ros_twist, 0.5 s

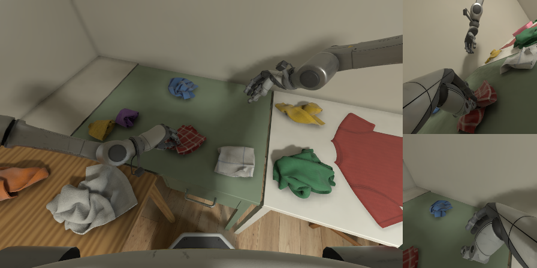R 641 -184 954, -4 57 -82, 100 -5 -8, 36, tips 14 24 134, 25 77 136, 6 76 136, -11 77 131. L 510 108 823, 34 -36 -87, -59 63 -50, 0, tips 18 -47 134, 26 -59 136, 6 -56 135, -11 -52 132. Base. Head 0 53. Camera 129 0 1396, 59 0 -80, 0 -100 0

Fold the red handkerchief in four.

right_twist: {linear: {x: 0.000, y: 0.001, z: 0.000}, angular: {x: 0.00, y: 0.00, z: 0.00}}
right_gripper: {position: 0.036}
right_thumb: {thumb_x: 0.000, thumb_y: 0.000, thumb_z: 0.000}
right_index: {index_x: 0.000, index_y: 0.000, index_z: 0.000}
right_middle: {middle_x: 0.000, middle_y: 0.000, middle_z: 0.000}
right_ring: {ring_x: 0.000, ring_y: 0.000, ring_z: 0.000}
left_twist: {linear: {x: -0.024, y: 0.026, z: -0.021}, angular: {x: -0.09, y: -0.10, z: 0.00}}
left_gripper: {position: 0.000}
left_thumb: {thumb_x: 0.000, thumb_y: 0.000, thumb_z: 0.000}
left_index: {index_x: 0.000, index_y: 0.000, index_z: 0.000}
left_middle: {middle_x: 0.000, middle_y: 0.000, middle_z: 0.000}
left_ring: {ring_x: 0.000, ring_y: 0.000, ring_z: 0.000}
cmd_vel: {linear: {x: 0.000, y: 0.000}, angular: {z: 0.000}}
head: {pan: 0.00, tilt: 0.00}
